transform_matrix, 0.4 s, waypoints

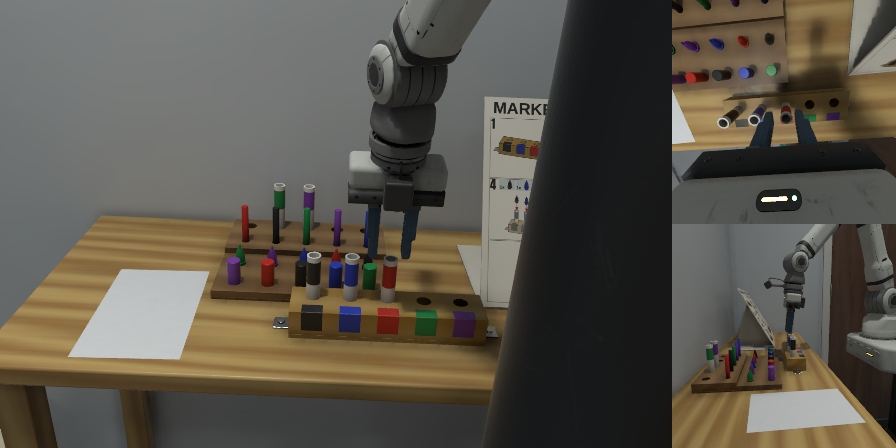R 490 108 116, 11 -1 -99, -6 -100 0, 30. Base. Camera -177 219 463, 90 -6 -43, -4 -100 4
matrix: 0.992 -0.058 0.113 0.490 -0.057 -0.998 -0.009 0.108 0.113 0.003 -0.994 0.116; gripper: 0.030
base: 0.000 0.000 0.000

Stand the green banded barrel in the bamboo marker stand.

matrix: 0.992 -0.058 0.114 0.625 -0.057 -0.998 -0.009 0.190 0.114 0.002 -0.993 0.138; gripper: 0.033
